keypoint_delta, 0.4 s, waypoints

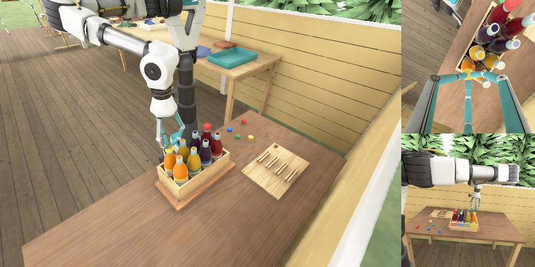R -112 485 501, 0 100 0, 67 0 -74, 12, tips 0 -9 200, 12 7 199, -12 8 199. Base. Camera 721, 1 66 76, 100 -2 0

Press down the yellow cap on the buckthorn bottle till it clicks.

R500501500508499492492499509t500506500i494496500m505497500 B500499500
